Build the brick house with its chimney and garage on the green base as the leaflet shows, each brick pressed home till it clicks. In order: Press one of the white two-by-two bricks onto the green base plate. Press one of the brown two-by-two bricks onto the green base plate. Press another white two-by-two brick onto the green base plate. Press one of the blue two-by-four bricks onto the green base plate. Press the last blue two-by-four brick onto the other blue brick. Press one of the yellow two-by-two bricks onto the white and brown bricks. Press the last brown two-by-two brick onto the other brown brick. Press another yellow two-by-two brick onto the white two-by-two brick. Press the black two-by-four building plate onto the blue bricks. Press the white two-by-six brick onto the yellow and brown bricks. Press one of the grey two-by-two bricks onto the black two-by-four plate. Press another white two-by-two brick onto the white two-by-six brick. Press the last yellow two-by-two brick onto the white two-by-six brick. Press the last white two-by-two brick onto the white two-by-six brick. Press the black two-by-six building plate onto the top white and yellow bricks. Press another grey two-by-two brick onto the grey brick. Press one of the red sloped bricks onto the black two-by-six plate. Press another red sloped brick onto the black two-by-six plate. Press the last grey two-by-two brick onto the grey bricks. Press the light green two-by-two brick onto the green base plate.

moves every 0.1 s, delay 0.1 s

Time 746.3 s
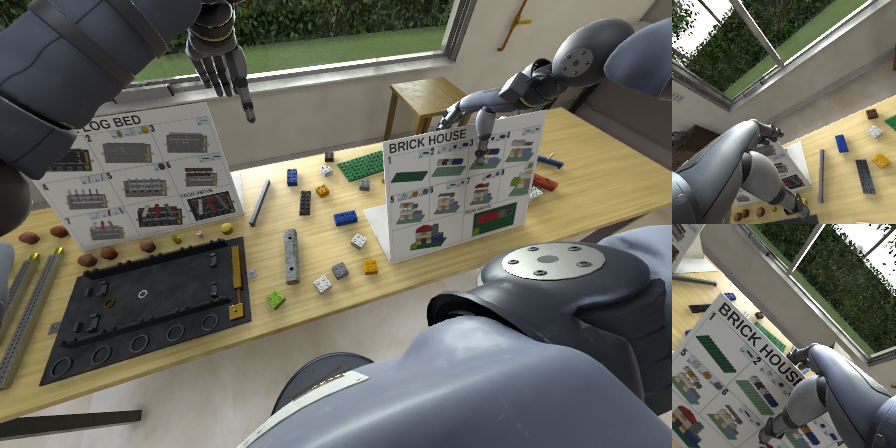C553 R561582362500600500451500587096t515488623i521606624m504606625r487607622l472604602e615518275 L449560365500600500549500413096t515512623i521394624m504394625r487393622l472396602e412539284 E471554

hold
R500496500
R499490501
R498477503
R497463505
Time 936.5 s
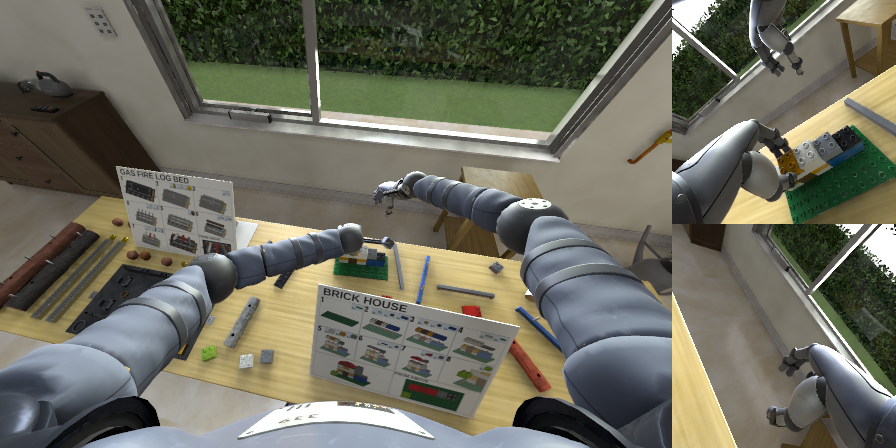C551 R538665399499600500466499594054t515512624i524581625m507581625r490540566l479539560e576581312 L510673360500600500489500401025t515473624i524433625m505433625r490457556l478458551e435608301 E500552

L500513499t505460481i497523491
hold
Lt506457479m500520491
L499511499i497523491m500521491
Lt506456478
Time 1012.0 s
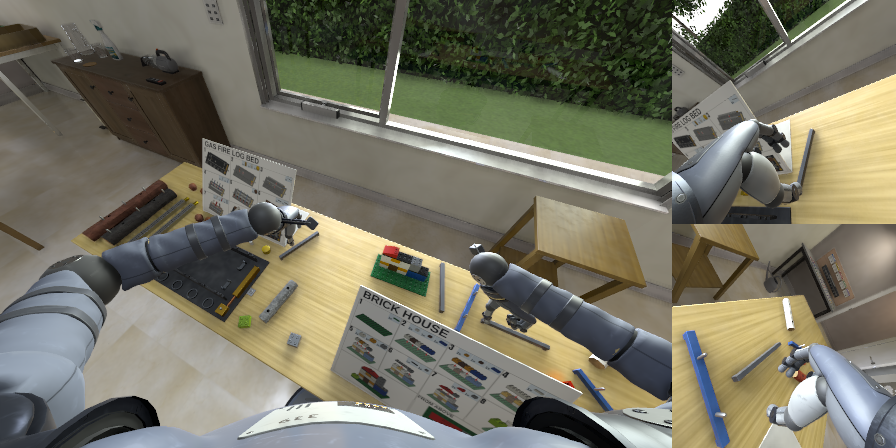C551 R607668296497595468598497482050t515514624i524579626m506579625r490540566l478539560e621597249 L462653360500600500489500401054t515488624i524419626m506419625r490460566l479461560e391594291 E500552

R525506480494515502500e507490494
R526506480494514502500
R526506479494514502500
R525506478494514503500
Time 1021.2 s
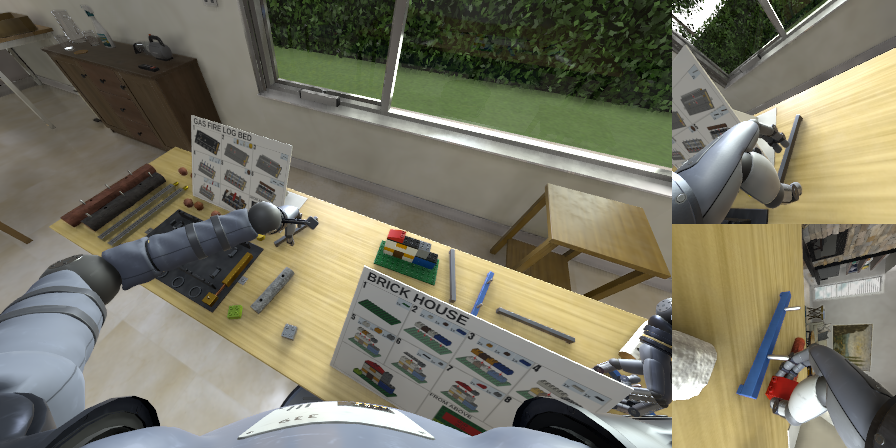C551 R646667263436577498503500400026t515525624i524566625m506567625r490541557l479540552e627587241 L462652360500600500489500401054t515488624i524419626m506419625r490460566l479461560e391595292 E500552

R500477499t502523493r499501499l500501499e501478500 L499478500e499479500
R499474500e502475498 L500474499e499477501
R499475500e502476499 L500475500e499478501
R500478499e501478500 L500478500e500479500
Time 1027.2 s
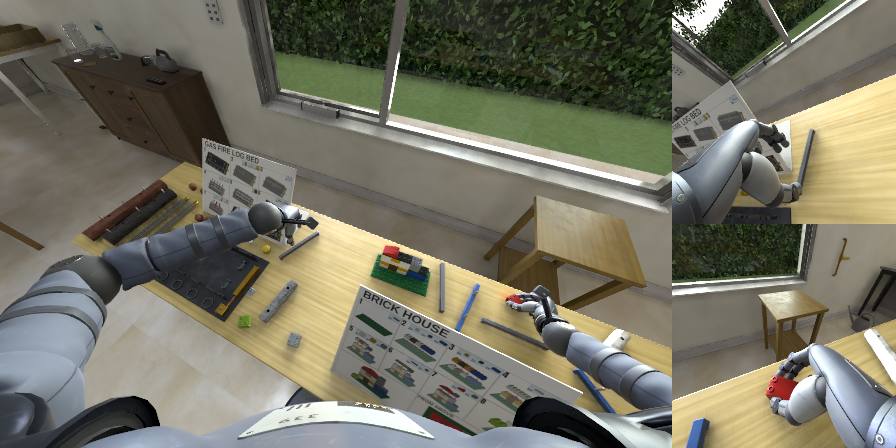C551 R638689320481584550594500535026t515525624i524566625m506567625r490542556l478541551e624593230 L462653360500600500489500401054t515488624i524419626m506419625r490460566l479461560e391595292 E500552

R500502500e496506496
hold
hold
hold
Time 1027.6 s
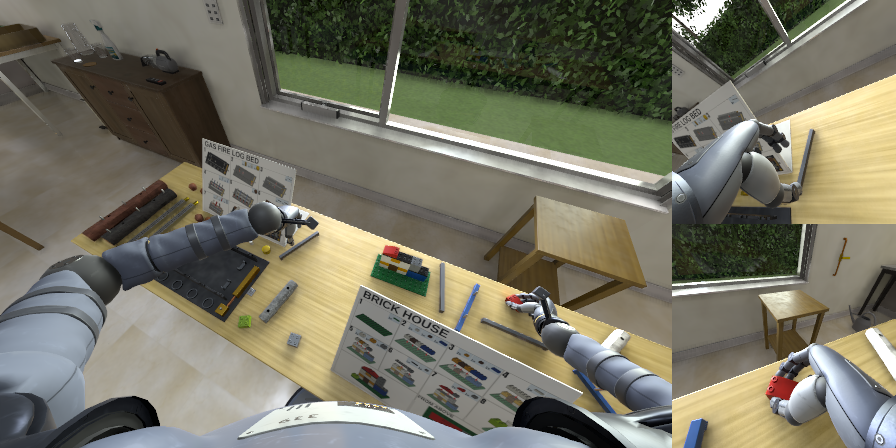C551 R638690320481584551594500535026t515525624i524566625m506567625r490542556l478541551e622596229 L462653360500600500489500401054t515488624i524419626m506419625r490460566l479461560e391594292 E500552

Rt501512497i499494498m500495498
Rt501500500i500499500m500499500
Rt500498500i500502500m500501500
Rt500498500i500503500m500503500
Rt500497500i500504500m500504500
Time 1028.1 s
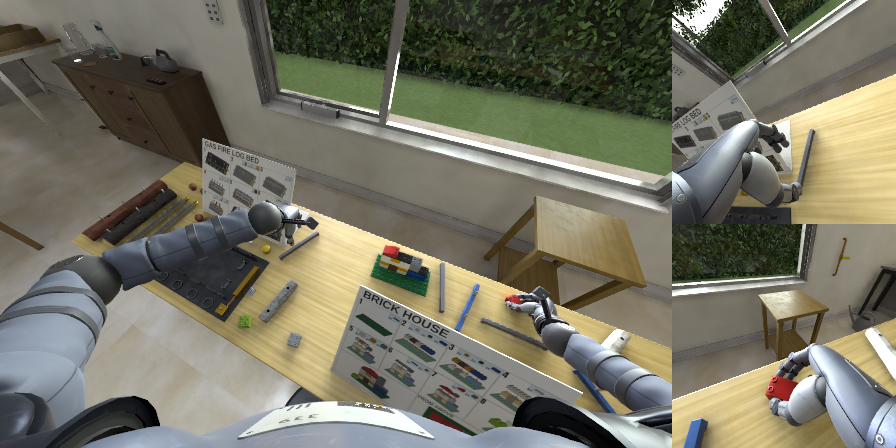C551 R638690320481584551594500535029t515523624i524567626m506568625r490542556l478541551e622596229 L462653360500600500489500401054t515488624i524419626m506419625r490460566l479461560e391595292 E500552

Rt500493500i500509500m500508500r500499502l500499501
Rt500490500i500512500m500511500r501497503l501497503
Rr500499506l501498505
Rr500499504
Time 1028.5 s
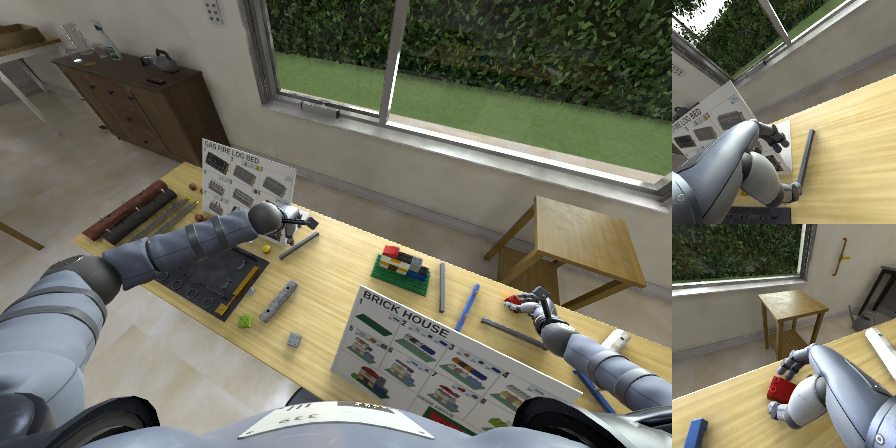C551 R638690320481584551594500535044t515517624i524576626m506576625r490541558l478540552e622596229 L462653360500600500489500401054t515488624i524419626m506419625r490460566l479461560e391595292 E500552

Rr500500503
Rm500501500r500500502l500500502
Rr500500502
Rr500500502l500500502
Rr500500502
R500499500r500500502l501500502e498502497
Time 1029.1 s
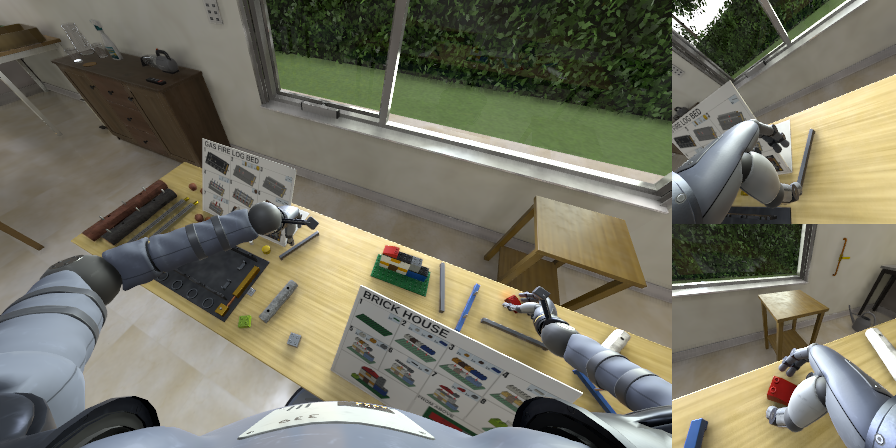C551 R638690320481584551594500535054t515512624i524581625m506581625r490540564l478539557e622596229 L462653360500600500489500401054t515488624i524419626m506419625r490460566l479461560e391595292 E500552

R500497500499500500500e499501496
R499494500498500499500r500500501
R500490501497500499500
R500488502495500498500
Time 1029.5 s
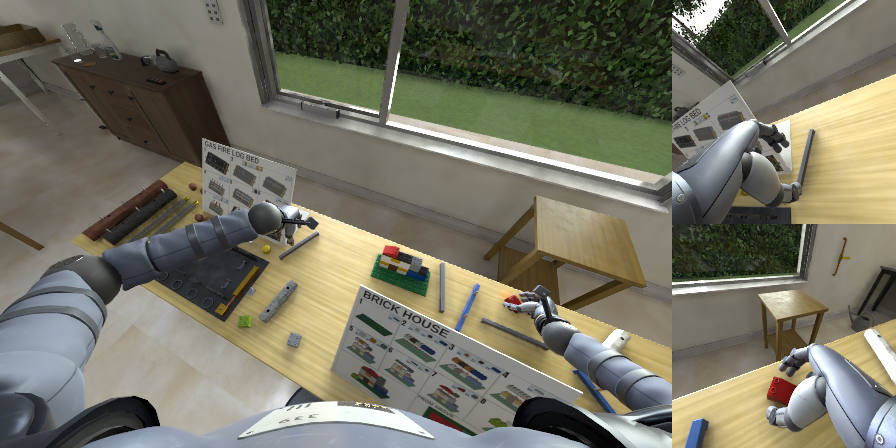C551 R638688320482585549594500535054t515512624i524581625m506581625r490540566l479539559e623594229 L462653360500600500489500401054t515488624i524419626m506419625r490460566l479461560e391594292 E500552

R499487502493500497500
R499489501490500497500
R500492499488500496500
R500494500486500495500
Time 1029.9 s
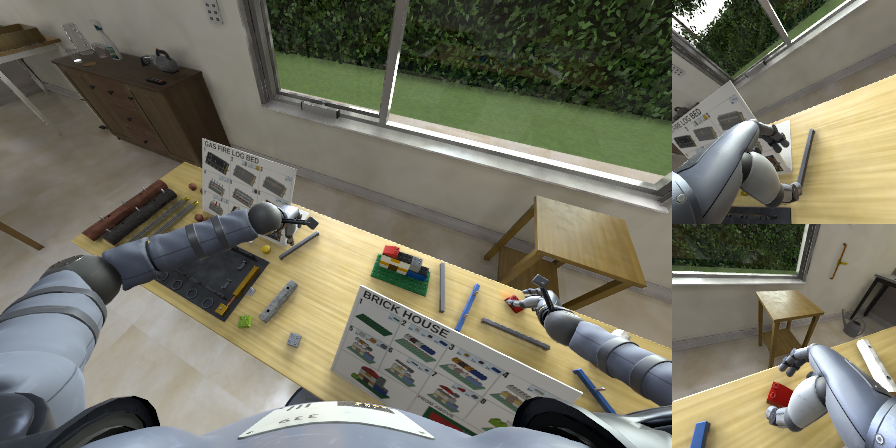C551 R638684320485590540594500535054t515512624i524581625m506581625r490540566l479539559e626588232 L462653360500600500489500401054t515488624i524419626m506419625r490460566l479461560e391594292 E500552

R500497500485500494500
R500499500486500495500
R499501500487500495500
R499502501488500496500
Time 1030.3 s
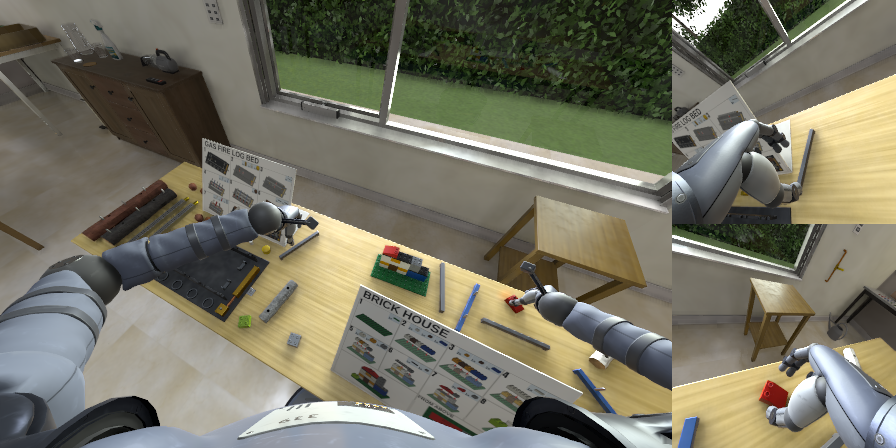C551 R639682319492598520594500535054t515512624i524581625m506581625r490540566l479539559e627586238 L462653360500600500489500401054t515488624i524419626m506419625r490460566l479461560e391594292 E500552

R499502501490500497500
R499503500492499497500
R499503501494499497500
R500503501496500498500
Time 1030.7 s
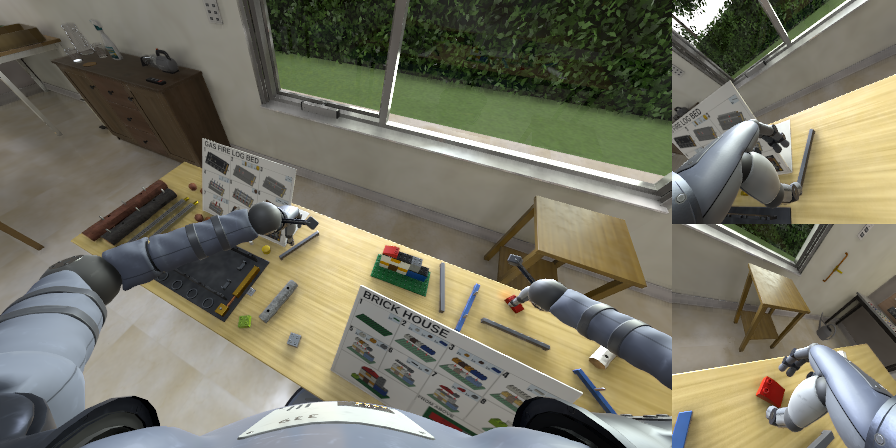C551 R638684319498600505594500535054t515512624i524581625m506581625r490540566l479539559e626589242 L462653360500600500489500401054t515488624i524419626m506419625r490460566l479461560e391594292 E500552

hold
R500501500499500500500
R500500500499500500500
hold
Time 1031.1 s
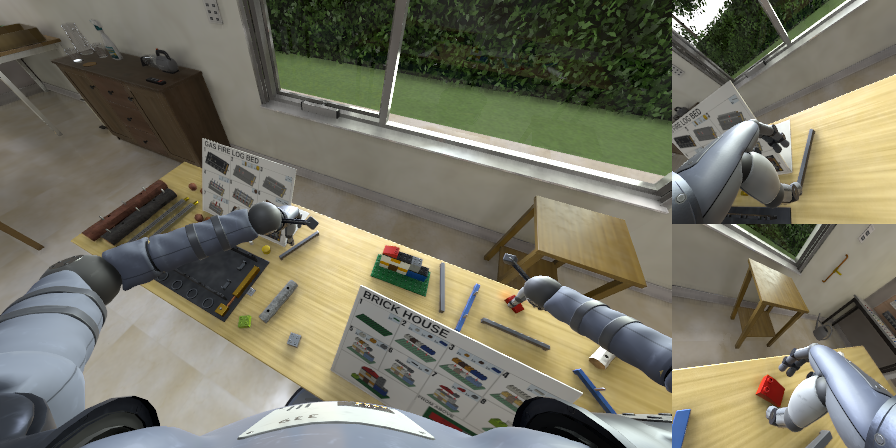C551 R638685319499600500594500535054t515512624i524581625m506581625r490540566l479539559e625591243 L462653360500600500489500401054t515488624i524419626m506419625r490460566l479461560e391594292 E500552

hold
Re502495504
Re504490509
Re504489511
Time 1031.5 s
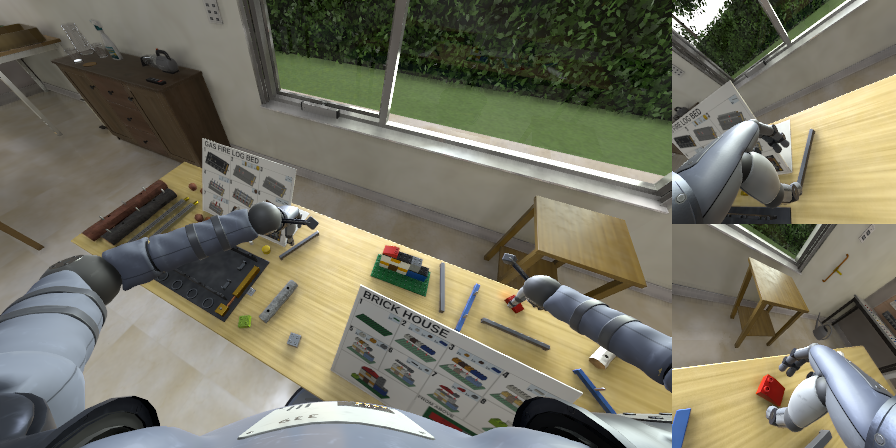C551 R638685319499600500594501535054t515512624i524581625m506581625r490540566l479539559e625591244 L462653360500600500489500401054t515488624i524419626m506419625r490460566l479461560e391594292 E500552

Re504489511
Re504488511
Re503490510
Re502491509
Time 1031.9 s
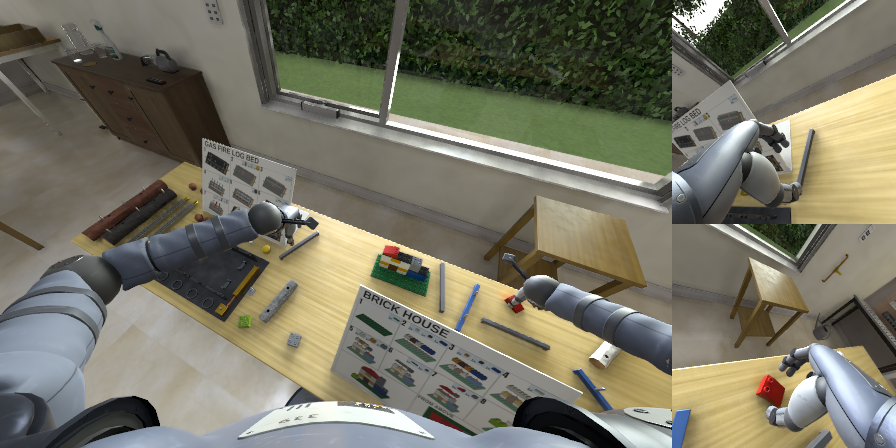C551 R638685319500600500594500535054t515512624i524581625m506581625r490540566l479539559e627585248 L462653360500600500489500401054t515488624i524419626m506419625r490460566l479461560e391594292 E500552

Re502490510
Re501492510
Re501492509
hold
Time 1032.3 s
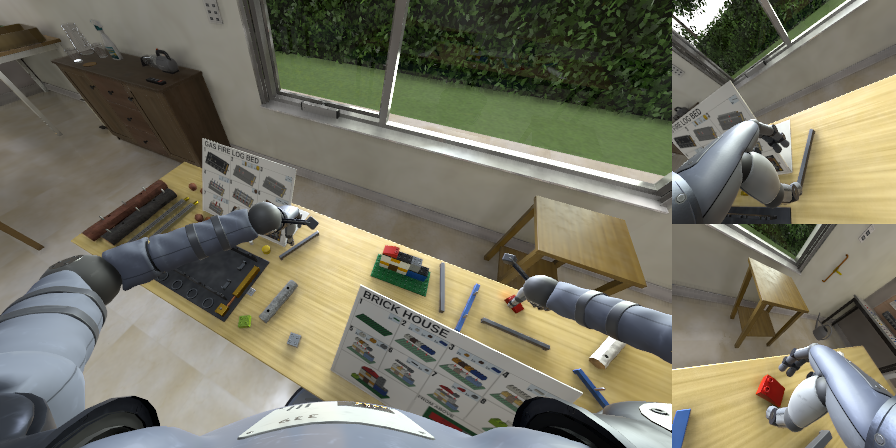C551 R638685319500600500594500535054t515512624i524581625m506581625r490540566l479539559e627581252 L462653360500600500489500401054t515488624i524419626m506419625r490460566l479461560e391594292 E500552

hold
hold
hold
R500507501500499499500t500505500i500495500m500495500
R499514502500498499500t500512500i500488500m500488500
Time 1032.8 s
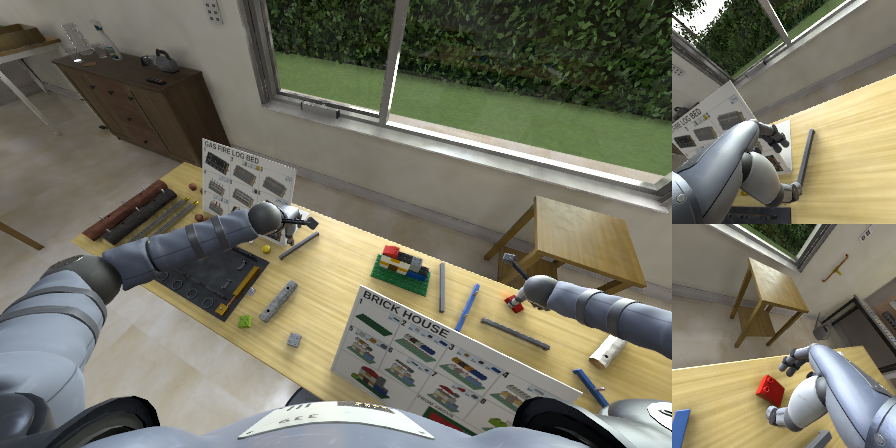C551 R639685319500600500594500535054t515512624i524581625m506581625r490540566l479539559e627581254 L462653360500600500489500401054t515488624i524419626m506419625r490460566l479461560e391595292 E500552

R499515501500498500500t500512500i500488500m500488500
R500512500t500511500i500487500m500488500
R500506500t500510500i500494500m500495500
Rt500499500i500499500m501500500
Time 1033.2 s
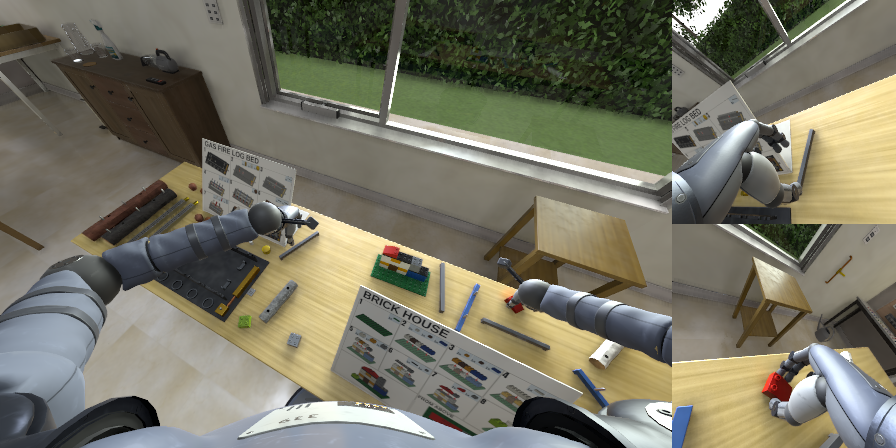C551 R638691319500600500593500537030t515524624i524569626m506569625r490540566l479539559e626584255 L462653360500600500489500401054t515488624i524419626m506419625r490460566l479461560e391594291 E500552

Rt501516495i499492497m500493497r500500499l500500499
Rt503532487i498483494m499484493r500500497l500500498
Rt506544479i497477491m499478490l501500497
Rt506542480r500500497
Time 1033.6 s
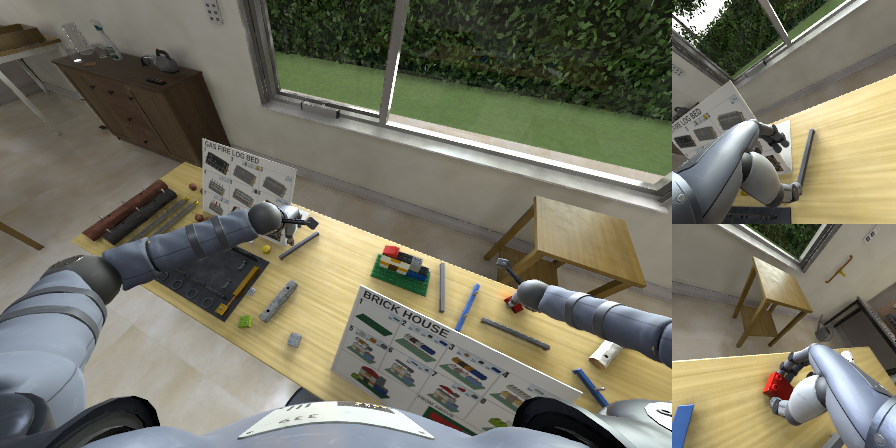C551 R638691319500600500593500537026t515526624i524567625m506567625r490540565l479539558e626585255 L462653360500600500489500401054t515488624i524419626m506419625r490460566l479461560e391595292 E500552

R500500500t506543479i496475491m499477490r500500497l501501497
Rr500500497
R500499500r500500497l500500498
R500495500m497477489r500500497l500500498
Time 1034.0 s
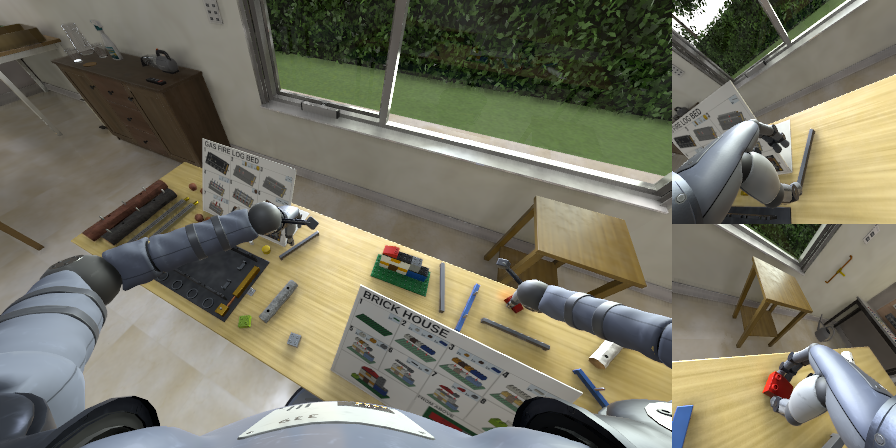C551 R638691320500600500593500537025t515527624i524566625m508567625r490540561l479540555e626585255 L462653360500600500489500401054t515488624i524419626m506419625r490460566l479461560e391594292 E500552

R500490500
R500481500
R498474501500499500500t506542480i497477492m497478490r500501498l500501498
R488470504500497500500
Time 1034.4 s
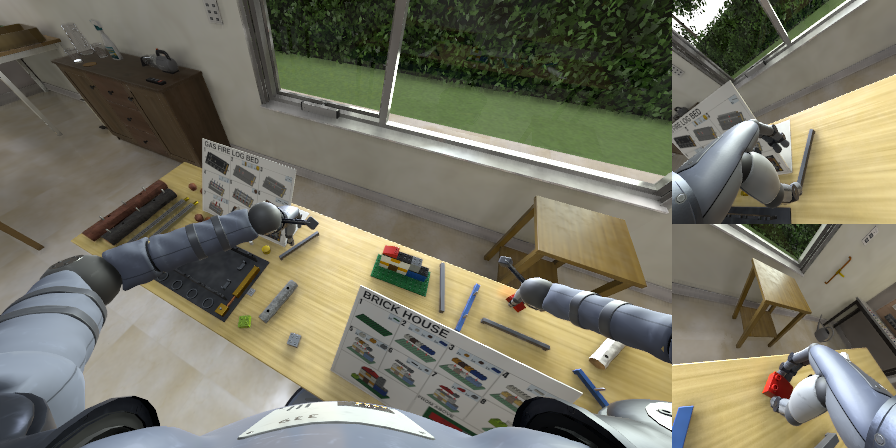C551 R638685319500600500593500537025t515526624i524566625m508567625r490540558l479540553e628579253 L462653360500600500489500401054t515488624i524419626m506419625r490460566l479461560e391594292 E500552

R477469508500494500500
R466473512500491500500t506540481i496479491m497479490r499501499l500501499e503488502
R459478515500489500500t506539482i495479492m497480491
R455481516499489500500t506538483i496480492r499502499
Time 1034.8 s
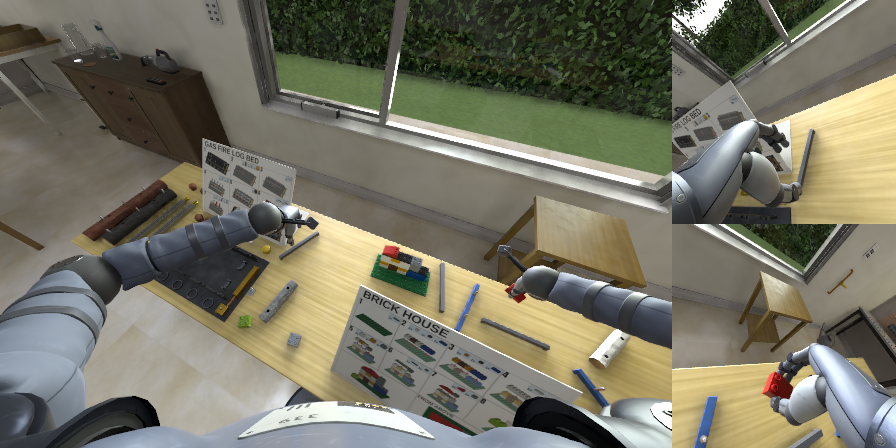C551 R627672324500600500588499547025t515526624i525566626m506567625r490541557l478541551e629575253 L462653360500600500489500401054t515488624i524419626m506419625r490460566l479461560e391595292 E500552

R454484516499488500500t506540482i497478492m500480491
R454485517500488500500t506542480i498477491m501480491
R453487516500488501500
R452488517500488501500
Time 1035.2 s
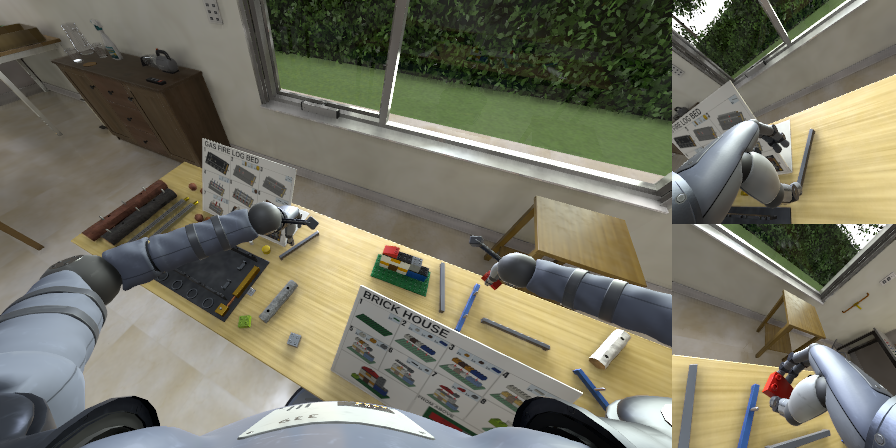C551 R609666330501600500580500560025t516526624i525566626m505566625r490543556l478541551e628577257 L462653360500600500489500401054t515488624i524419626m506419625r490460566l479461560e391594292 E500552

R452490517500488500500t505541481
R452493517500487500500e488513521
R452495517500487500500t505540482i495479492m499481491e486513523
R452496517500488501500e484514524
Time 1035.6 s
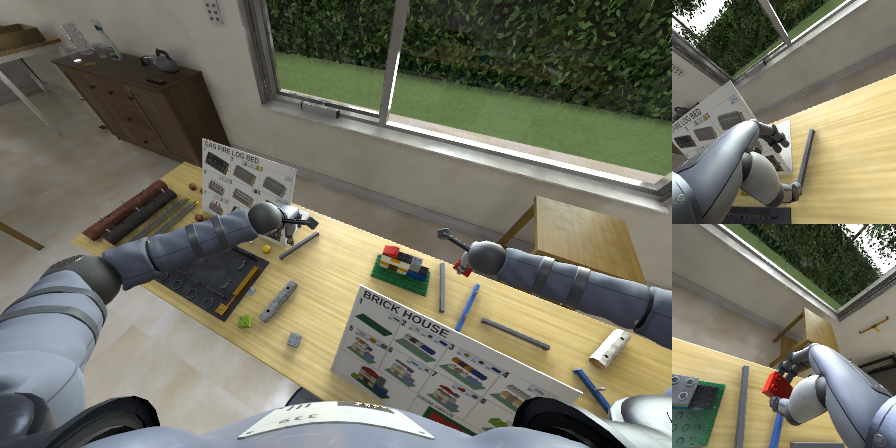C551 R588662337500600500567500574025t516526624i526566625m507566625r490543556l478541551e623583265 L462653360500600500489500401054t515488624i524419626m506419625r490460566l479461560e391594292 E500552

R452496516500488501500e482514524
R454496516500488500500e481513523
R457497515500489500500e480511523
R463498513500491500500t504541481i498477492m498480491
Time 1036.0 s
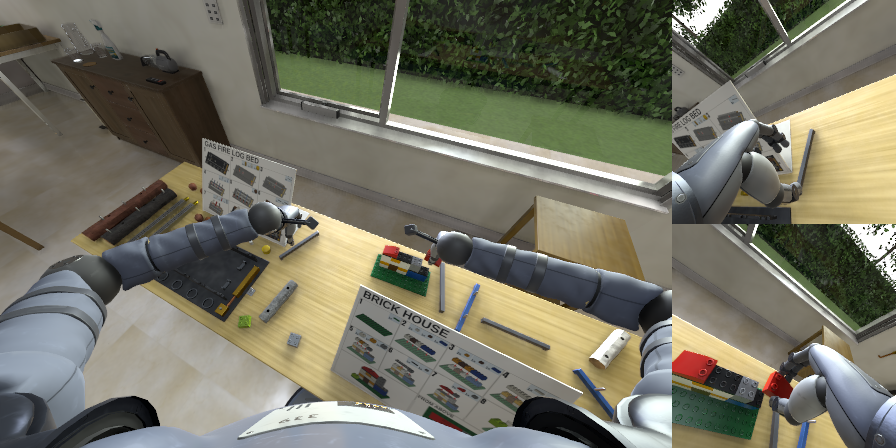C551 R567660344500600500552500585025t517526624i523566625m507566625r490543556l478541551e616589275 L462653360500600500489500401054t515488624i524419626m506419625r490460566l479461560e391594292 E500552

R470499511501492500500
R478501507501494500500
R485503504500496501500
R492504502t503539482i496479492m499481491
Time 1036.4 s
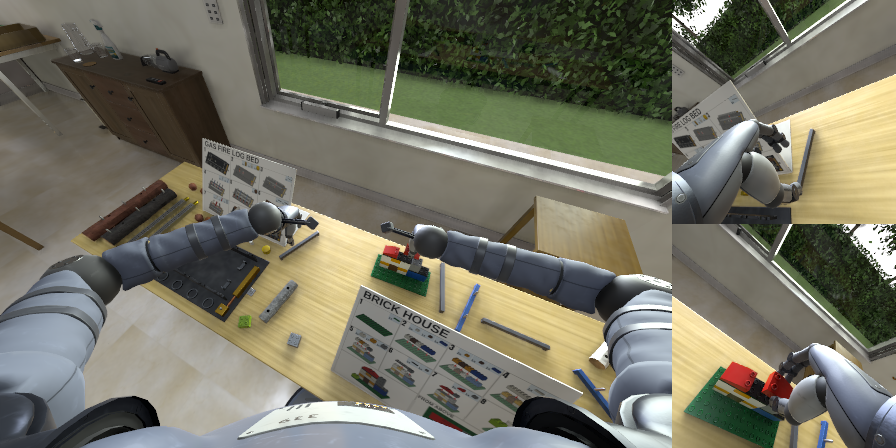C551 R553660349501600500541500591025t517526624i525566626m507566625r490543556l478541551e609593282 L462653360500600500489500401054t515488624i524419626m506419625r490460566l479461560e391594291 E500552

R498505501500499500500
R500504500
R500502500
hold
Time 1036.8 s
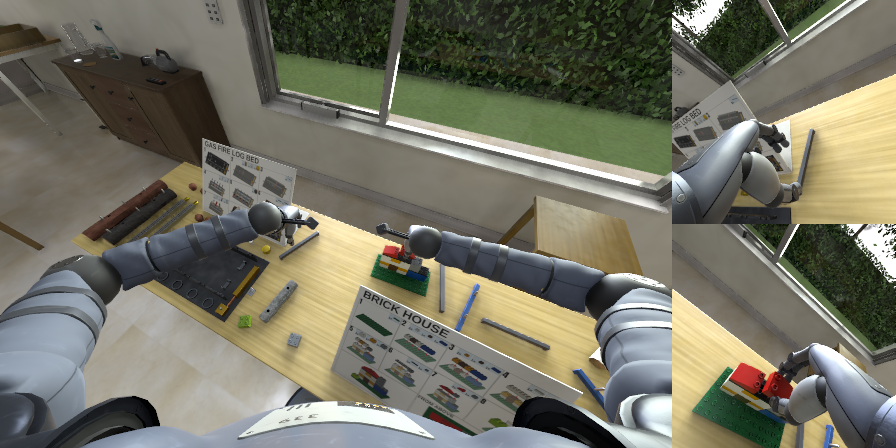C551 R551661350500600500539500592025t516526624i524566626m507566625r490543556l478541551e607594283 L462653360500600500489500401054t515488624i524419626m506419625r490460566l479461560e391594292 E500552

hold
hold
R500506498504500499500
R499512497508499497500
R498512496509499497500
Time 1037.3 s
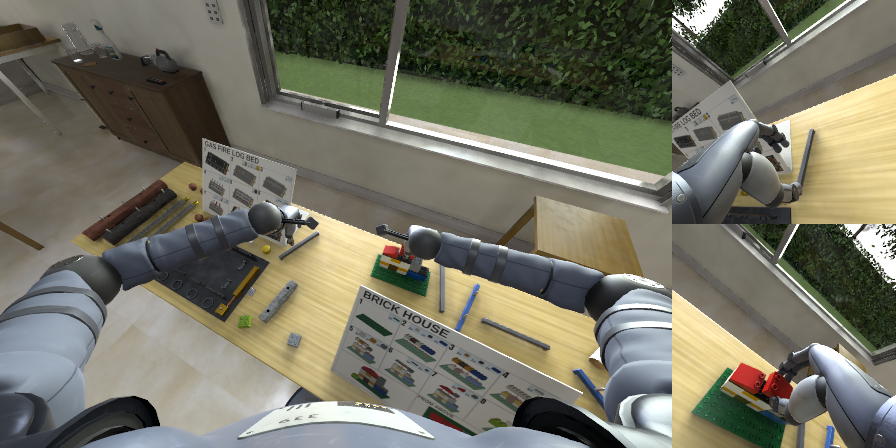C551 R551664350501600504539496592025t516526624i524566626m508566625r490543556l478541551e607596282 L462653360500600500489500401054t515488624i524419626m506419625r490460566l479461560e391594292 E500552

R498509497508500497500
R498506499505500498500
R499504501
R499502502
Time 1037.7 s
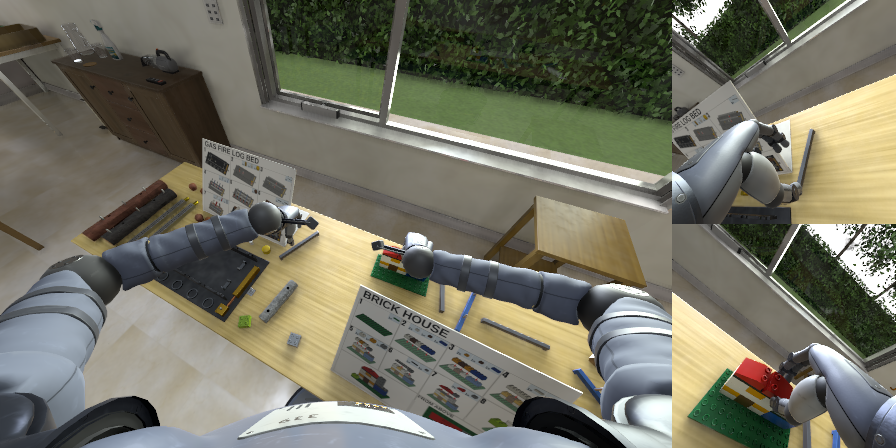C551 R551667349505599513538486591025t516526624i524566626m508566625r490543556l478541551e606598281 L462653360500600500489500401054t515488624i524419626m506419625r490460566l479461560e391594292 E500552

R500501504499500500500
R501501505493500503500e500493507
R502503505487500506500
R501504503490500504500
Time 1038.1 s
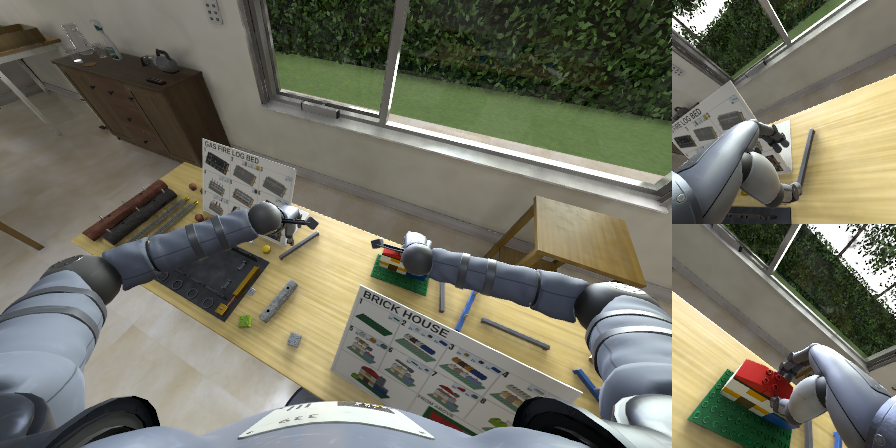C551 R550667351503600509539491592025t515526624i524566625m508566625r490543556l478541551e605598282 L462653360500600500489500401054t515488624i524419626m506419625r490460566l479461560e391595292 E500552

R501506501t505540481
R500509499
R500511499t506542480i497479492m498480491
R500513499 L500501501
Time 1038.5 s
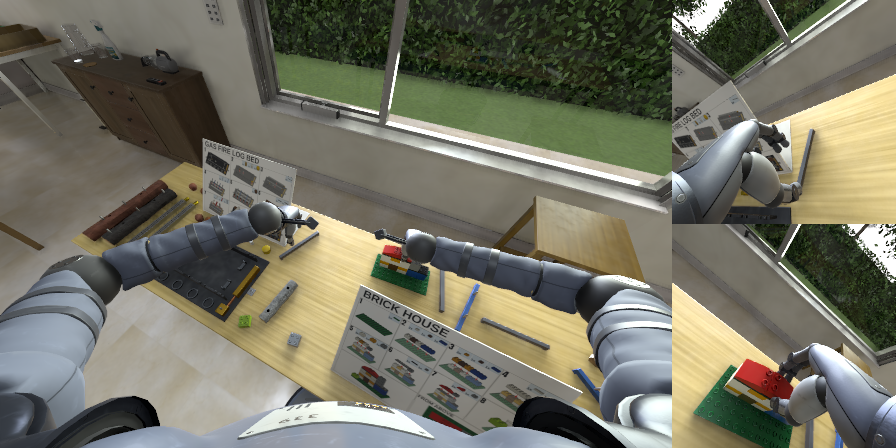C551 R551668352500600501539499592025t515526624i524565625m507566624r490543556l478541551e605596284 L462652361500600501489501401054t515488624i524419626m506419625r490460566l479461560e391595292 E500552

R500515499
hold
hold
hold
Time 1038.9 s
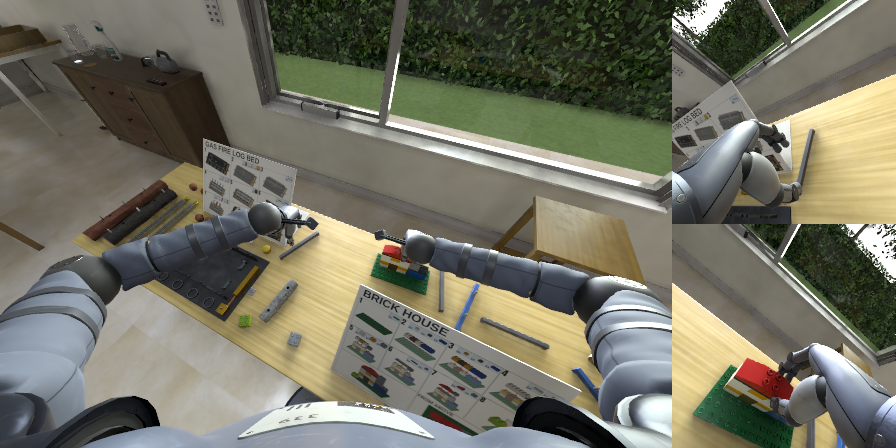C551 R551669353499600501539499592025t516525624i525565625m507565624r490543556l478541551e605597285 L462652361500600501489501401054t515488624i524419626m506419625r490460566l479461560e391595293 E500552

R500506499t503533488i496484495m498485494
R500500499t501512497i499494498m499495498
R500499499t500499500i500501500m501500500
R500498499t500498500i501502500m501502500
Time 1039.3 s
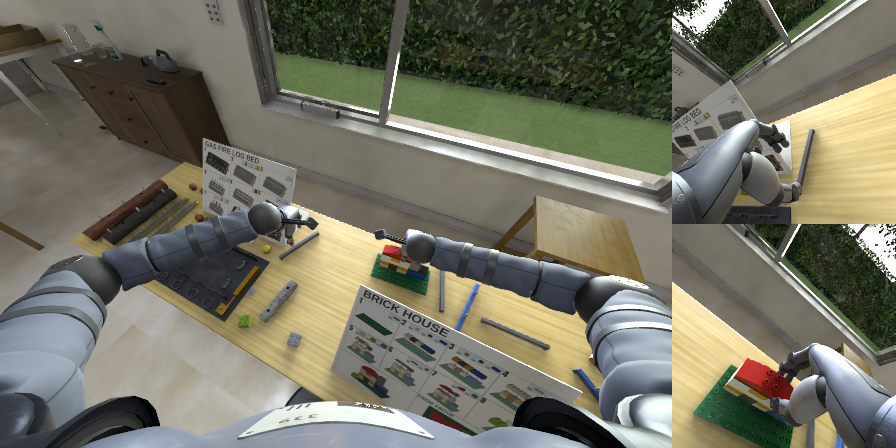C551 R551668351499600500539500592026t515525624i524566625m507566625r490543556l478541551e605596283 L462653360500600500489500401054t515488624i524419626m506419625r490460566l479461560e391595292 E500552

R500495499501500500500t500498500i501503500m501503500
R500491500t500497500i500504500m500504500
R503485503t500489500i500511500m499511500r500500503l500499504
R508479508t500489500i499512500m499512500r500499504l500499503
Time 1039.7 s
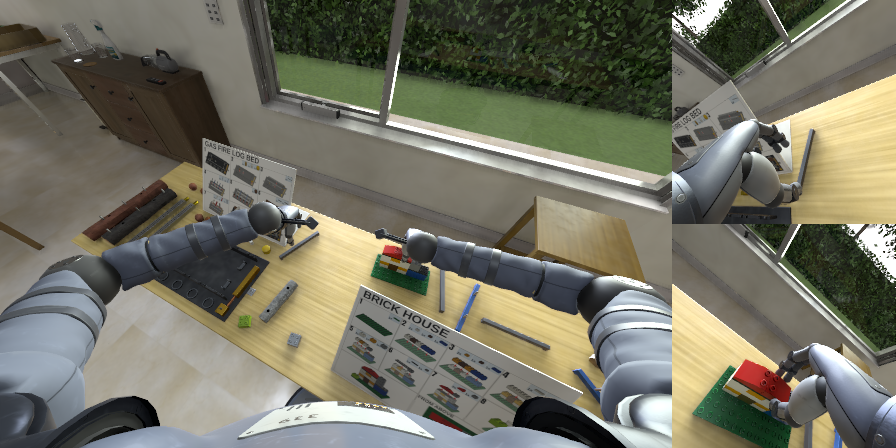C551 R551666351499600501539499592034t515521624i525570625m508570625r490543556l478541551e606595283 L462652360500600500489500401054t515488624i524419626m506419625r490460566l479461560e391594292 E500552

R516477516t500493500i499509500r500498507l501498506e509483503
R523477523r500499504l500500503
R528478527r500501503l500500503
R529480528i499501500r500500502l500500502
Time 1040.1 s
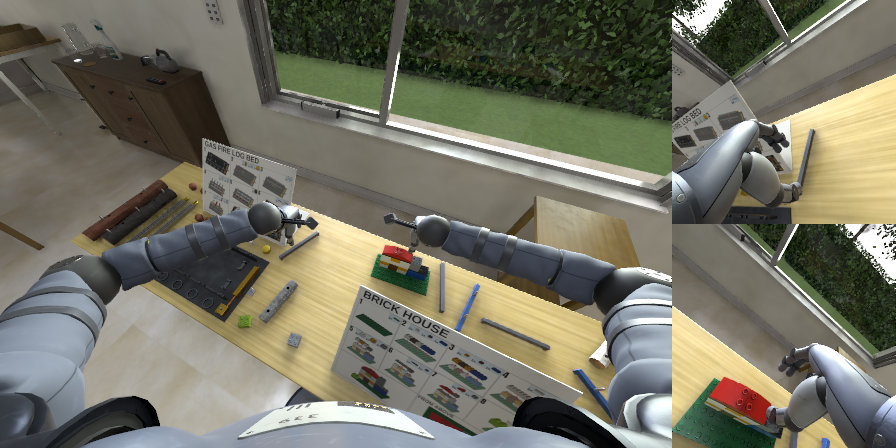C551 R557657358500600501539499592054t515512624i524581625m507581625r490541562l478540556e609590284 L462653360500600500489500401054t515488624i524419626m506419625r490460566l479461560e391594292 E500552

R525483525r500500502
R521486520
R515489515r500500501l501500501
R509493509r500499501
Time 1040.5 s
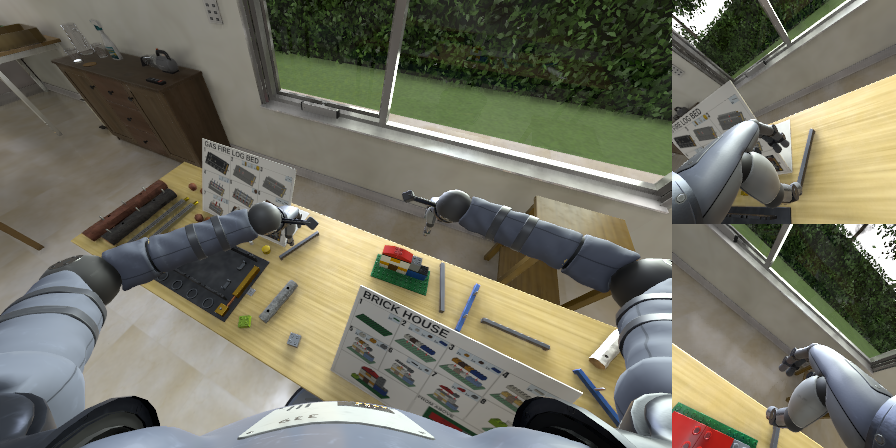C551 R568649369499600501539500592054t515512624i524581625m507581625r490541564l478540558e611585285 L462653360500600500489500401054t515488624i524419626m506419625r490460566l479461560e391594291 E500552

R504497504
Rr500499501l500500501
hold
hold
hold
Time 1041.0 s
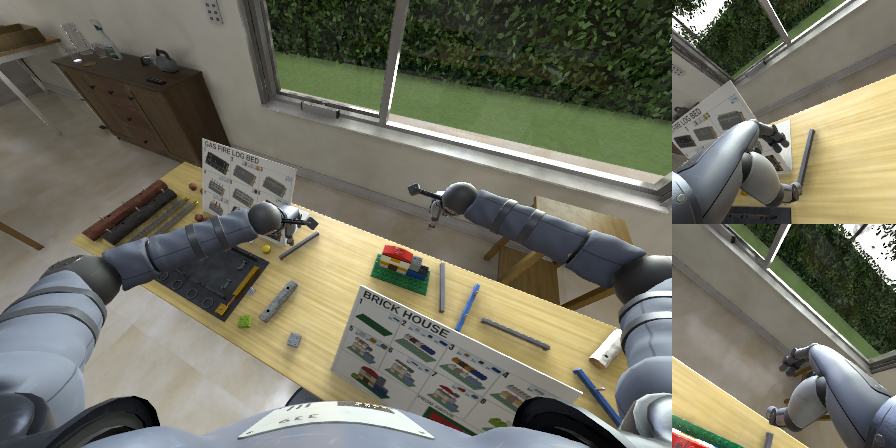C551 R571648371499600501539499592055t515512624i523581625m507581625r490540566l478539560e611584285 L462653360500600500489500401054t515488624i524419626m506419625r490460566l479461560e391594291 E500552

hold
B493500500
B480500500
B466500501
B456500501
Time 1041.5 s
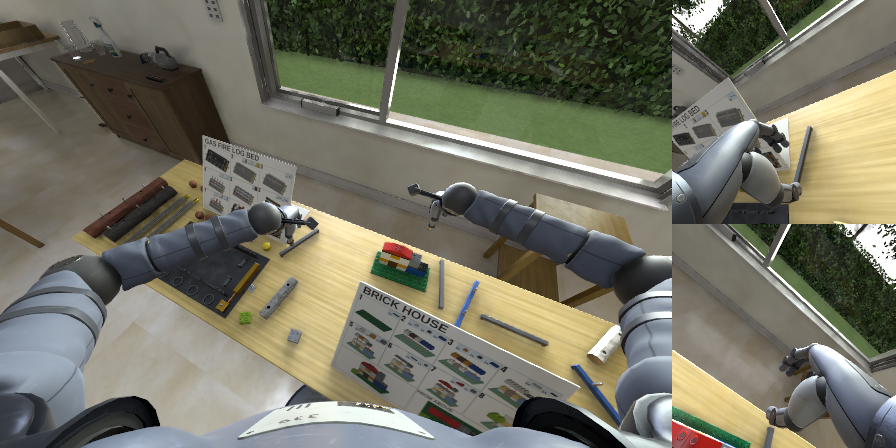C552 R571649370499600500539500592054t515512624i523581625m507581625r490540566l478540560e611584282 L462654359500600499489499401054t515488624i524419626m506419625r490460566l479461560e391594289 E500552

B447500501
B441500501
B439500501
B441500501
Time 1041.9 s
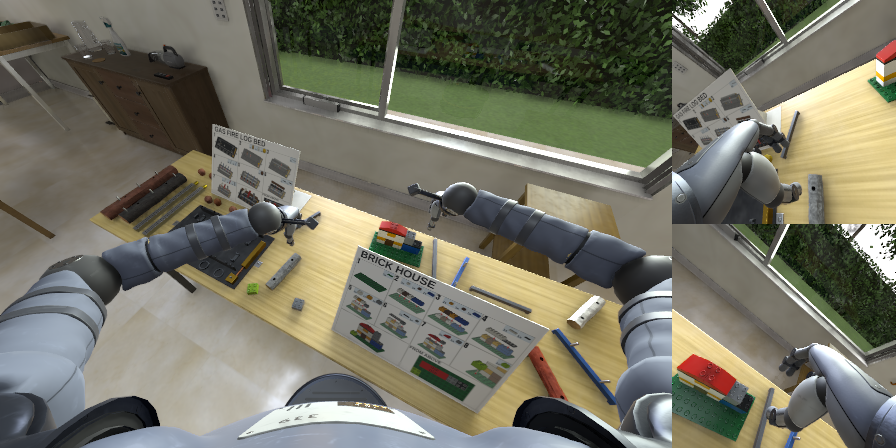C551 R571647371500600501539499592054t515512624i523581625m507581625r490540566l478540560e611584286 L462653361500600500489501401054t515488624i524419626m506419625r490460566l479461560e391595292 E500552

B446500501
B454500501
B465500500
B478500500
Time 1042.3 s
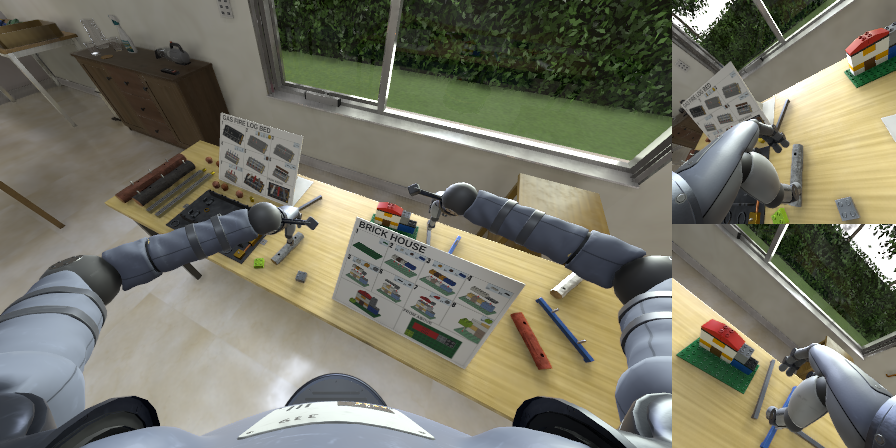C551 R571647372500600501539499592054t515512624i523581625m507581625r490540566l478540560e611584288 L462652361500600501489501401054t515488624i524419626m506419625r490460566l479461560e391595295 E500552

B491500501
B499500511
B501500527
R498500502 L498501501 B500500545
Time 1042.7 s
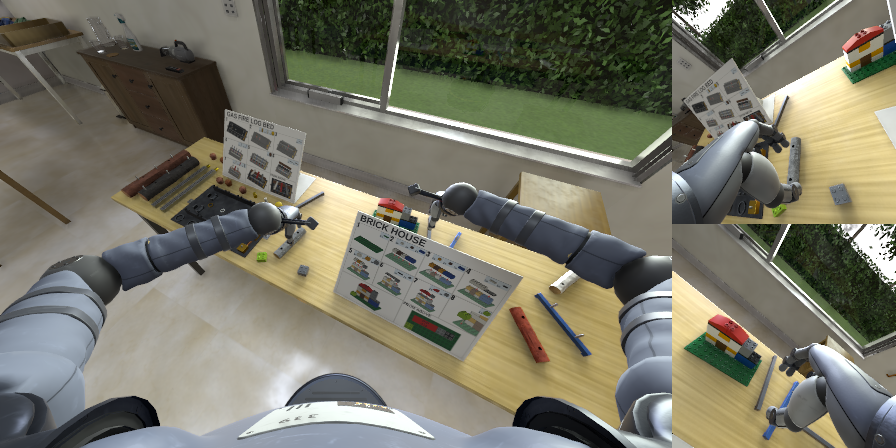C551 R571648371499600501539500592054t515512624i523581625m507581625r490540566l478540560e611584284 L461653360500600500489500401054t515488624i524419626m506419625r490460566l479461560e390594291 E500552

B500500556
R496497498500500499500 B500500560
L498499499 B500500555
B500500543
